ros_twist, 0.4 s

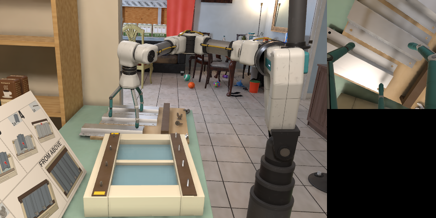R 619 -88 60, 5 -15 -99, -99 -17 -2, 155, tips 0 -84 200, 73 42 200, -73 41 199. Base. Camera 257 992 483, 18 -93 -32, -98 -21 4

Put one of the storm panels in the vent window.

twist: {linear: {x: 0.157, y: 0.119, z: -0.023}, angular: {x: 0.30, y: -0.07, z: 0.01}}
gripper: {position: 0.156}
thumb: {thumb_x: 0.000, thumb_y: 0.000, thumb_z: 0.000}
index: {index_x: 0.000, index_y: 0.000, index_z: 0.000}
middle: {middle_x: 0.000, middle_y: 0.000, middle_z: 0.000}
cmd_vel: {linear: {x: 0.000, y: 0.000}, angular: {z: 0.000}}
